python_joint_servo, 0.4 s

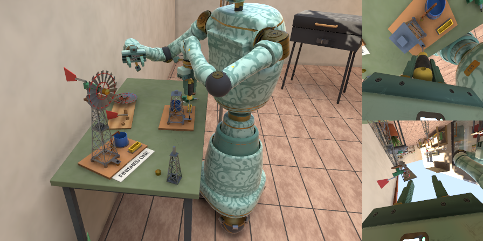R joints 42 38 -24 101 -83 63 107, 538 -114 306, 25 97 -7, -97 25 0, 46. L joints 81 13 -80 121 125 -130 -112, 328 5 178, 0 1 -100, -100 -9 0, 33. Torso joints 297. Base. Camera 939 1034 729, -41 -75 -51, -88 48 0
right.servo_j([0.739, 0.658, -0.419, 1.760, -1.445, 1.106, 1.866])
right.gripper.move(0.046)
left.servo_j([1.419, 0.227, -1.405, 2.108, 2.183, -2.272, -1.963])
left.gripper.move(0.033)
torso.move(0.297)
base.move(0.000, 0.000, 0.000)

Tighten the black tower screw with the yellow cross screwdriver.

right.servo_j([0.737, 0.658, -0.419, 1.758, -1.444, 1.106, 1.862])
left.servo_j([1.549, 0.249, -1.513, 2.108, 2.130, -2.057, -1.226])
left.gripper.move(0.023)
torso.move(0.299)
